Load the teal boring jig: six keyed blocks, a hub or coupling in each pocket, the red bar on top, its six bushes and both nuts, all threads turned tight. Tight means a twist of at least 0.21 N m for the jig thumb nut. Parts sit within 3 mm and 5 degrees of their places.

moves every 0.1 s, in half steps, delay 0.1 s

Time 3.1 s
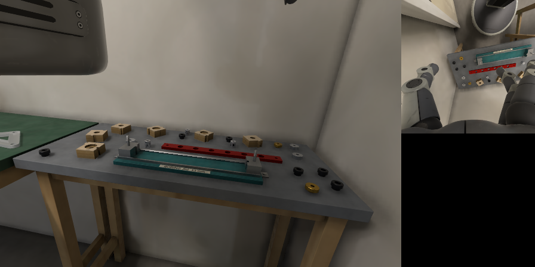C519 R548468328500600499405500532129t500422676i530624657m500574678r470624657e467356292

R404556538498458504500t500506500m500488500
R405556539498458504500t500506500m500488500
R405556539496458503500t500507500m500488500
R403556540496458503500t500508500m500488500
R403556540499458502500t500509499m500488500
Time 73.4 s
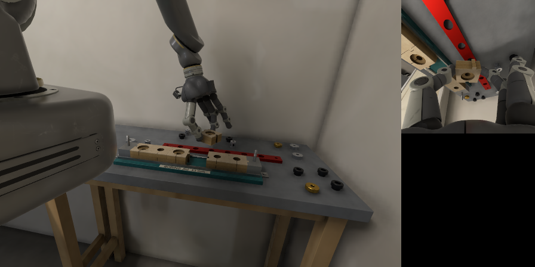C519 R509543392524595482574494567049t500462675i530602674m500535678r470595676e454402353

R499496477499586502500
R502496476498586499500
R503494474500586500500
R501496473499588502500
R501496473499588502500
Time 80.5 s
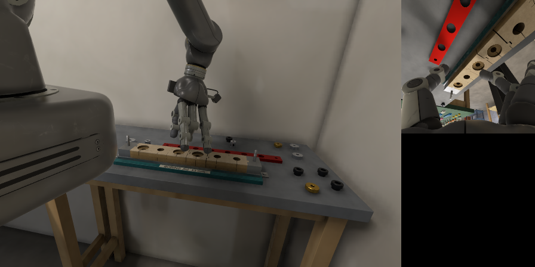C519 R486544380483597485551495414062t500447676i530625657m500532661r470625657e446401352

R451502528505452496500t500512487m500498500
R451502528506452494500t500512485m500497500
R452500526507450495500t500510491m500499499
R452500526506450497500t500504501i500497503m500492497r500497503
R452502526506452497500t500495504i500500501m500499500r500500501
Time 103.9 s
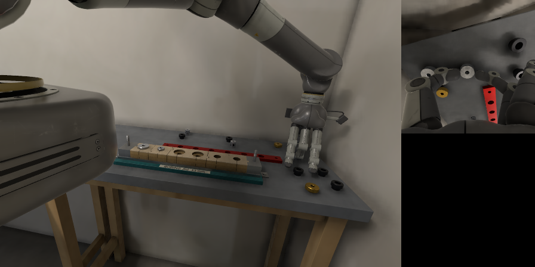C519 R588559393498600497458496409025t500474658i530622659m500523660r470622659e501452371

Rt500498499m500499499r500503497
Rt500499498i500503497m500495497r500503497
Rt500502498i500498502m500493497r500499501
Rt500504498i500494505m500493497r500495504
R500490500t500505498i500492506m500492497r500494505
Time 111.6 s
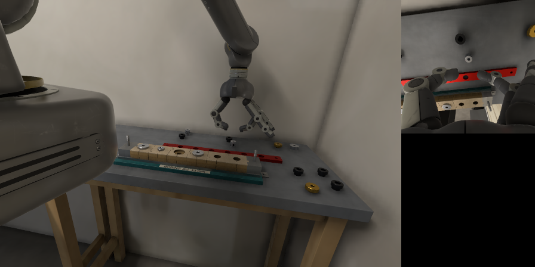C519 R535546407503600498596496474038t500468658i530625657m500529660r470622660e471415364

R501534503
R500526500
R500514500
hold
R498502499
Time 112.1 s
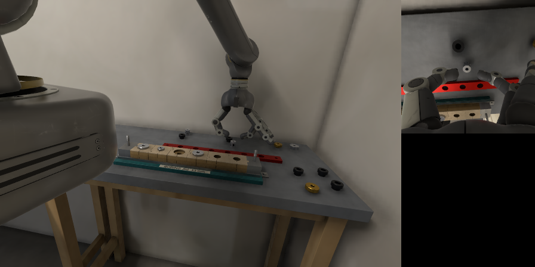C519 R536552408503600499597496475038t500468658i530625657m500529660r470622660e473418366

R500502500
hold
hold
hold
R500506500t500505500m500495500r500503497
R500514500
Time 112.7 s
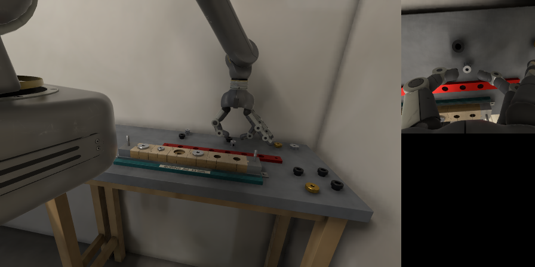C519 R536553408503600499597496475037t500469658i530625657m500529660r470622660e473419366

R500516500m500495500
R500512500t500500499m500500501
R500506500t500500499i500498502m500497499r500503497
Rt500501500i500501500m500498500r500504496
Rt500501500i500499500m500497499r500504497
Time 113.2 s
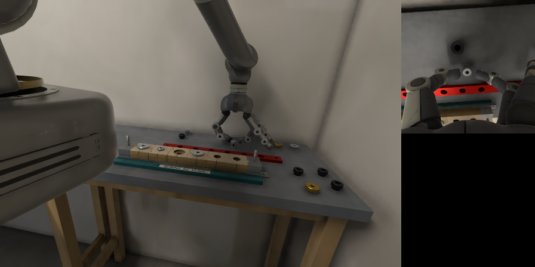C519 R536556408503600499597496475029t500472658i530624657m500524660r470621661e474420367

Rt500503499i500497502m500495498r500502498
Rt500501500i500500499m500499500r500504497
Rt500503500m500498501
Rt500504500m500497501
Rt500505500m500496500
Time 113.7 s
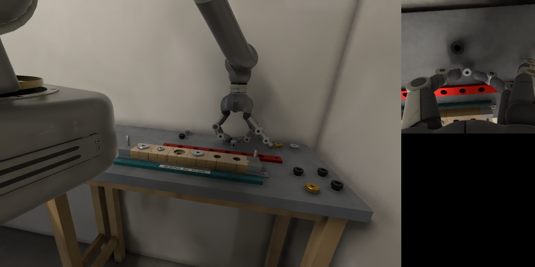C519 R536556408503600499597496475022t500475658i530619662m500520660r470624658e474420367

Rt500504500m500495500r500501499
Rt500504500m500496500
Rt500504500m500496500
Rt500504500m500495500
Rt500500499m500498499
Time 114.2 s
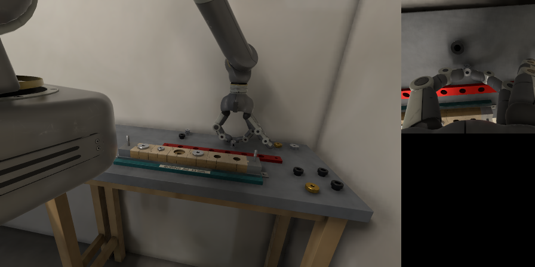C519 R536556408503600499597496475012t500480658i530619662m500515660r470623659e474420367

Rt500502498i500503497m500495497r500499501
Rt500504497i500499501m500493495r500495504
Ri500495504m500493496r500491507
R500498500t500505497i500494504m500491496r500492506
R499488497i500494504r500492506
R499476493500498500500i500494504r500492505
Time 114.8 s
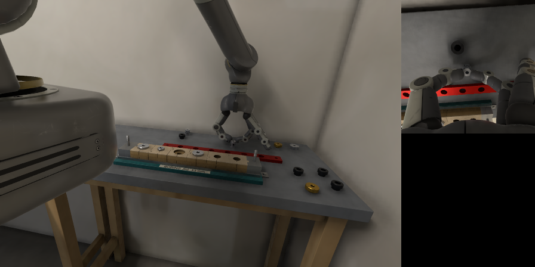C519 R536556408503600499597496475012t500480658i530612667m500515660r470614666e473419367

R496468475500490496500i500492505r500492505
R491466450498480492500r500492505
R488468423498466487500i500495503r500492505
R486470405498454483500i500496502
R483472395498448483500
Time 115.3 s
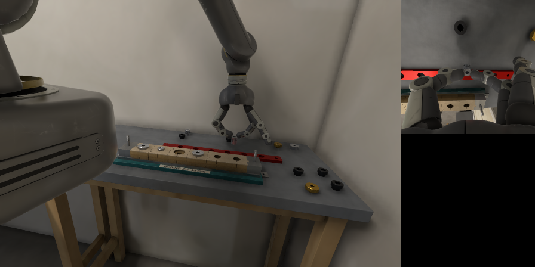C519 R534547395511599500599489495011t500479658i530603673m500514660r470602674e468405355

R481476394501448482500
R484482404502454485500i500497501
R489488416502462488500
R491498438502476492500i500496501
R494506458500488496500i500496502
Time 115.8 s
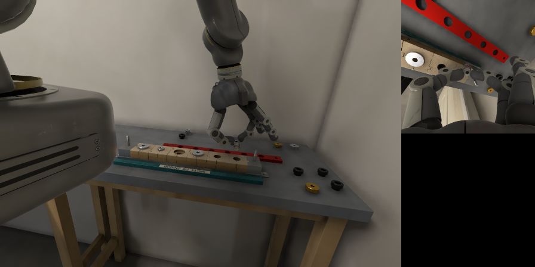C519 R530542369524596510589473536011t500479658i530598675m500514660r470600675e470391333

R497510480498496499500
R501508494
R501506498
R500504500
hold
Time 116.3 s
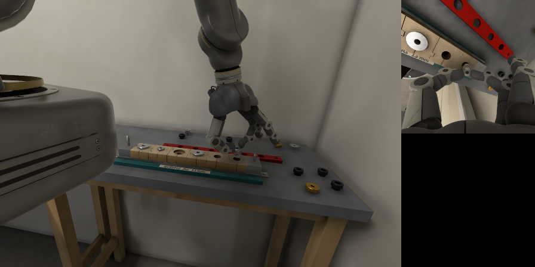C519 R530544365525596511588473539011t500479658i530595677m500514660r470600675e471391333

R500502500
hold
R500500500
hold
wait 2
R500502500501500498500
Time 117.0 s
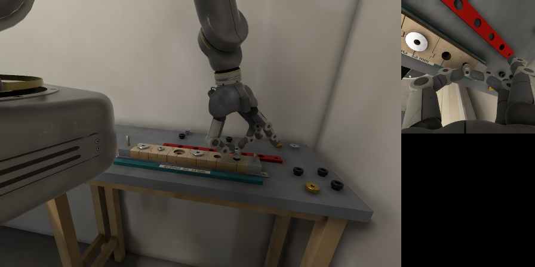C519 R530544365525596511588473539011t500479658i530595677m500514660r470600675e471391333

R500506500
R500508500
R500506500
R496504498
hold
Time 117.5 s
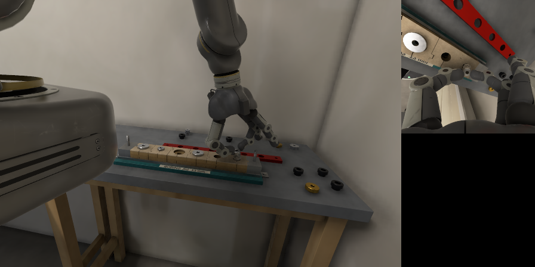C519 R530546365526596511588472539011t500479658i530595677m500514660r470600675e472392334

R498502499498500504500
R502502501496500511500
R507504504489500524500
R511506504484500532500
R509504505490500522500
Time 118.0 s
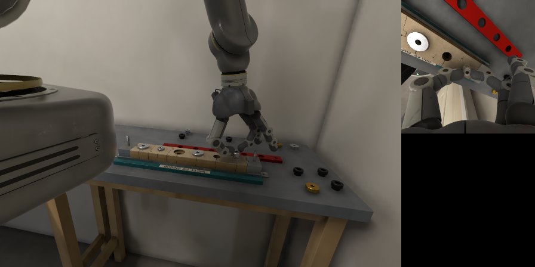C519 R530547365510599504591489541011t500479658i530595677m500514660r470600675e478394335

R504500502498500508500
hold
hold
hold
R502504501499500502500
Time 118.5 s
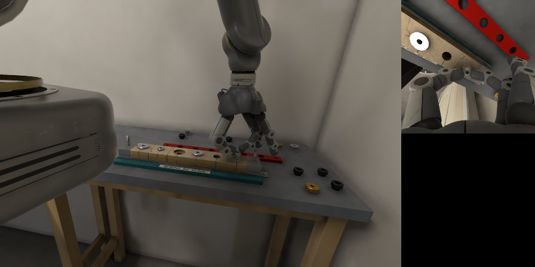C519 R531547365507600502591493541011t500479658i530595677m500514660r470600675e480395336

R502506501500500504500
R502512501
R501514498499500502500
R501512498
R500510500
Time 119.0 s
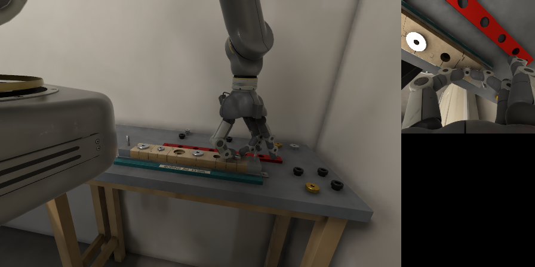C519 R531550365504600502591495541011t500479658i530595677m500514660r470600675e483397337

hold
hold
hold
R500502500t500504499m500493496
Rt500501500m500498499
Rt500499500m500501500
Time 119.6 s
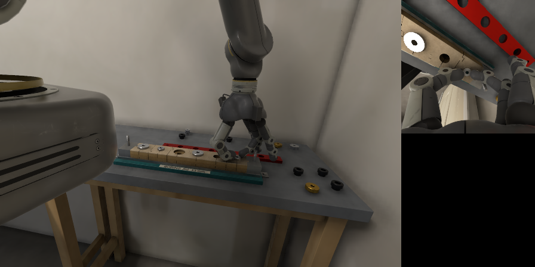C519 R531551365504600502591495541011t500479658i530595677m500514660r470600675e483398338

R500498500t500498500m500502500
R500488500t500496500m500504500
R496478503500496500500t500494500i500510495m500508500r500508495
R488478518498482499500t500497500i500517491r500514491
R480482537498466499500i500521487r500519487
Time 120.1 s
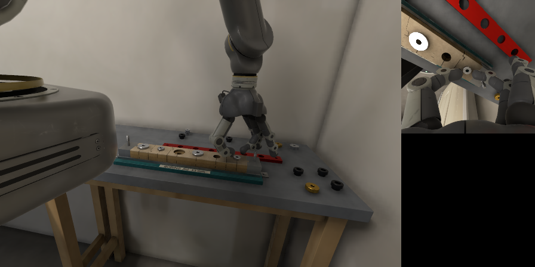C519 R530547367505600502588495546023t500475658i530604672m500521660r470606671e481396336

R473490549496444498500i500518487r500515489
R469496552495424497500i500512491r500511492
R468498553496414495500i500508493r500506495
R467500555497410496500r500503497
R467502555497410496500i500502498
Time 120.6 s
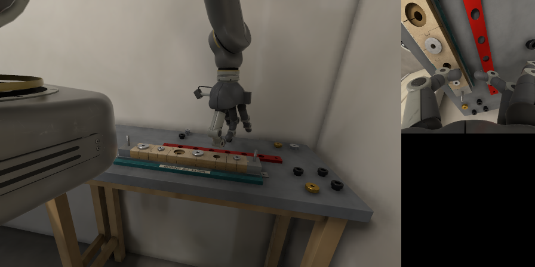C519 R521545382507600502536496593025t500475658i530621660m500523660r470622659e479396337

R467504555500410496500i500503497r500503497
R467502555500410496500i500503497
R467502555500410496500i500505496
R468502553503412495500i500503497r500505496
R468504553505410496500
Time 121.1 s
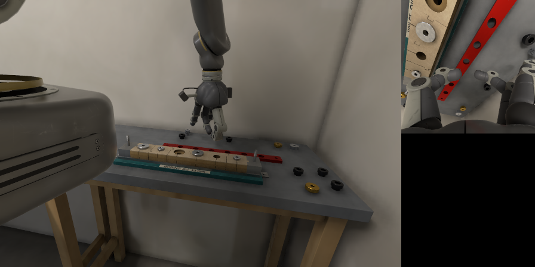C519 R512546397507599508450496587025t500475658i530621660m500523660r470622659e482398339

R470502554504410497500i500505496r500502498
R470502554504412497500i500505496
R472502551504418497500
R471502548505428498500
R469504556504448500500
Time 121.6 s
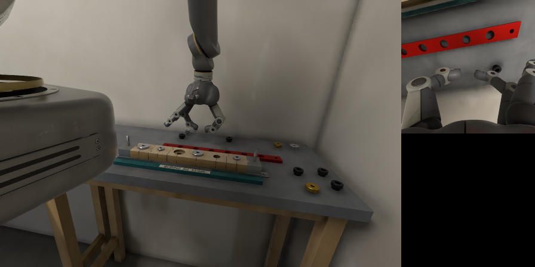C519 R503547412500599515403497523025t500475658i530624658m500523660r470624657e491403339

R464504565502468501500i500501499
R455508578502484501500
R451512580e474530556
R461516563e472526551
R474518543e485522535
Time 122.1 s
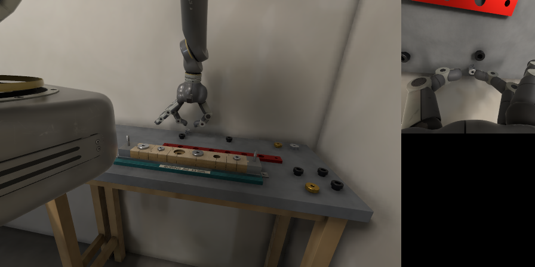C519 R492550431497599515400496508025t500475658i530625657m500523660r470624657e489411352

R488514521e497516519
R497512505e501508507
R502506501e501502503
hold
hold
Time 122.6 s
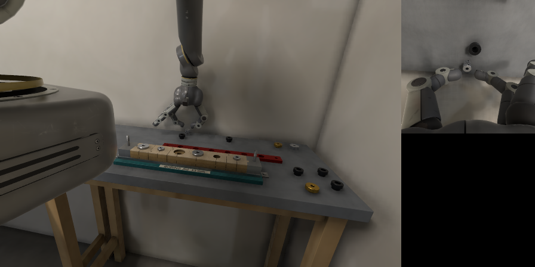C519 R490553434498599516400496508025t500475658i530625657m500523660r470624657e488413355

hold
R498500499
hold
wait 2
R500508500
R500516500
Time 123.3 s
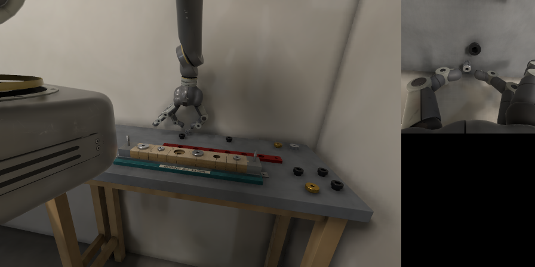C519 R490553434498599516400496508025t500475658i530625657m500523660r470624657e488413355

R500516500
R500512500
hold
hold
hold
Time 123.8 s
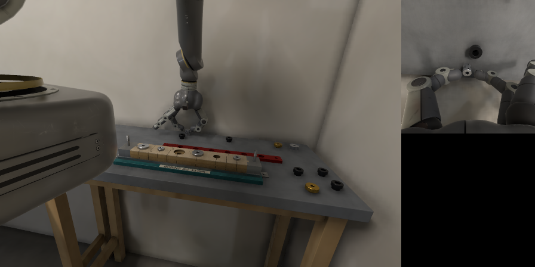C519 R490556434497599516400496508025t500475658i530625657m500523660r470624657e489415356

Rt500505500m500495500
hold
Rt500505500m500495500
Rt500504500m500494500
Rm500495500
Rt500503500m500494500
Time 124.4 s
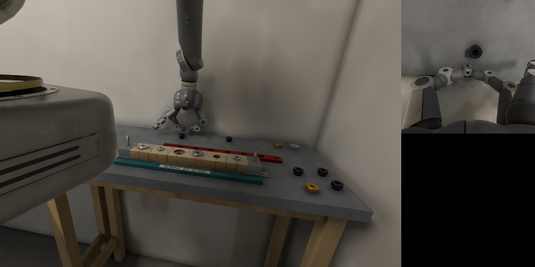C519 R490556434498599516400496508012t500480659i530625657m500516661r470624657e489415356

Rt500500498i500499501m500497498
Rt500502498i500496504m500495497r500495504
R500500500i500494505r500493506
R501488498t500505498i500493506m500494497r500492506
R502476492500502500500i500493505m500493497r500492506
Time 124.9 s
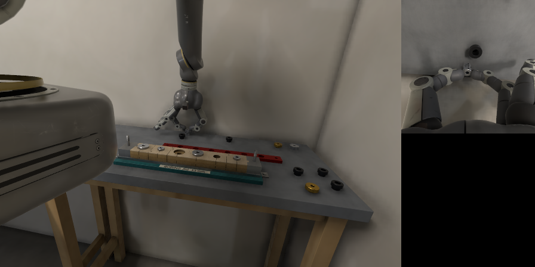C519 R490555434498599516400496508012t500480658i530617664m500515660r470618663e489414356

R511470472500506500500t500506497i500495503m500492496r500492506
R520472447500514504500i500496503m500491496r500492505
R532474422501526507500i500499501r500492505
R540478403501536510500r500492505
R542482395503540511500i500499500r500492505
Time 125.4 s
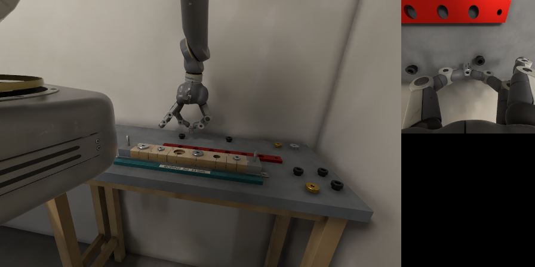C519 R497547417496598517404492527011t500480658i530609670m500515661r470606671e491404342

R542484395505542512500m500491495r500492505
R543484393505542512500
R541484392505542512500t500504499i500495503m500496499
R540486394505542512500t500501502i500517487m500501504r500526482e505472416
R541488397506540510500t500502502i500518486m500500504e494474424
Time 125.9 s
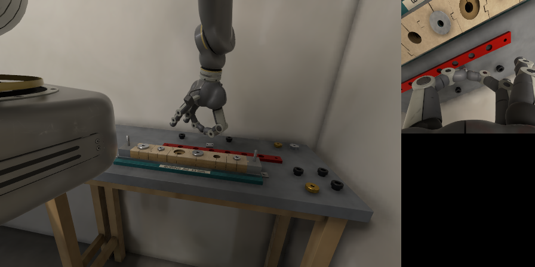C519 R509543388494597525424480562000t500485657i530609669m500507658r470605672e494394318

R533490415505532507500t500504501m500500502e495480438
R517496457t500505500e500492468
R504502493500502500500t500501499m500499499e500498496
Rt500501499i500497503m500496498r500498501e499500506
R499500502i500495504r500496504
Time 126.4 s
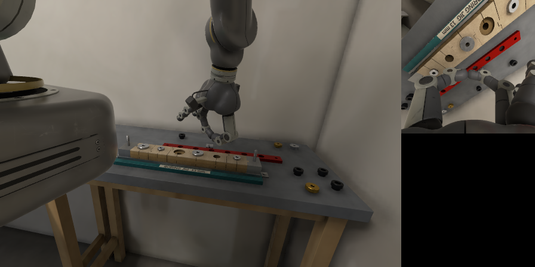C519 R513542377495596528435476572000t500487658i530624658m500508660r470624658e494392310

Ri500493506r500495505
R501502507497496501500t500500499i500496503m500499499r500497503
R501508523495488502500t500494500i500501499m500507500r500500499
R500512541487474502500t500487500i500506496m500516500r500504496
R501516556477456504500t500486501i500507495m500518500
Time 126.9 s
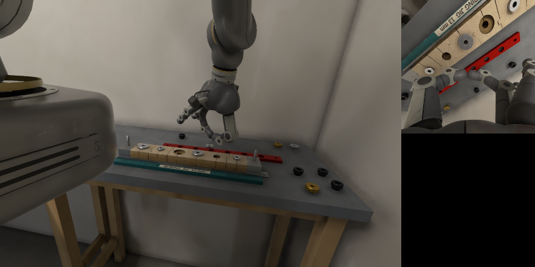C519 R513543381492597523428478565008t500482658i530620660m500513660r470618663e495394316

R501518564471444502500r500508493
R500522571467436498500r500508493
R498526570467436493500t500498499r500505496
R497530555475450491500
R499528536485466494500t500499500i500502498
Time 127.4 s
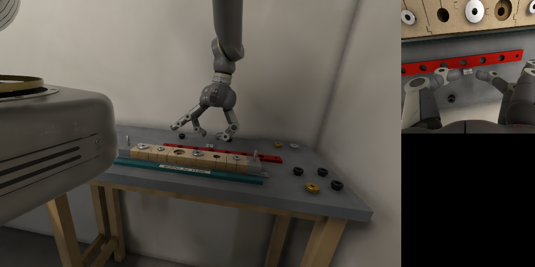C519 R513550398491599489403493521030t500472657i530623659m500526660r470625657e499409342

R499520513493484496500
R500512504
R499506502
hold
hold
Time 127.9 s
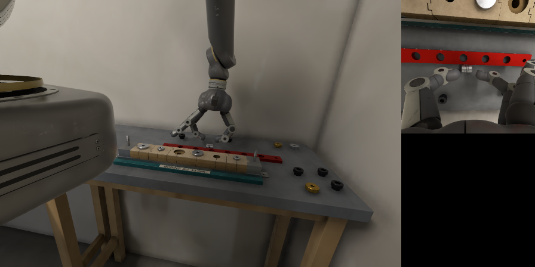C519 R513553400493599486401495514031t500472658i530623659m500526660r470625657e498412346

Ri500503497
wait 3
R500512500500496500500
R499522502502492501500
R499522502
R500516500500498500500
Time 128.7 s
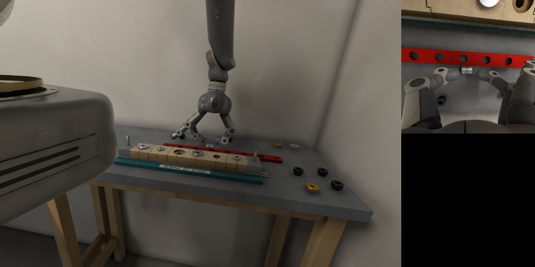C519 R513556400493599486401495511031t500471658i530622659m500526660r470625657e500414347

R500508500
hold
hold
R501500498
Rt500504500i500502498m500496500
Rt500512500m500488500
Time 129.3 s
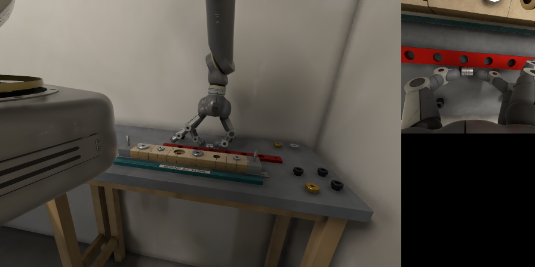C519 R513558400493599486401495511031t500472658i530622659m500526660r470625657e500415348

Rt500508500m500492500
Rt500501499i500502498m500498499r500498501
R500498500t500500498i500499500m500498497r500496504
R497488501i500498501r500493506
R493476501t500503499i500499501m500496499r500492506
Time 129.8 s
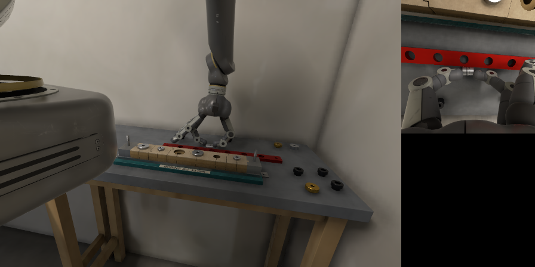C519 R513558400493599486401495511019t500477657i530618663m500519659r470622659e500414347

R475476504500504500500i500501499
R451482510500508500500t500503499i500500499m500496499r500494505
R423488515500514500500t500504501i500508493m500497502r500510492
R404494518500520500500
R408496518500520500500t500499501m500502502
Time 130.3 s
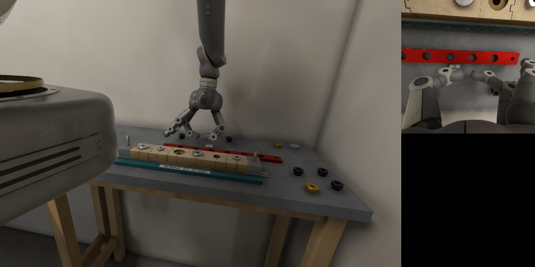C519 R499553403492599487402495519010t500481657i530620661m500515659r470619662e492409348

R450500509t500502499i500500499m500497498r500503497
R488500500499504502500t500502500i500501499m500499500r500504497
Rt500502499i500500501m500496499r500503497
Rt500503498i500495504m500494497r500499501
Rt500501501i500500499m500501501r500502498
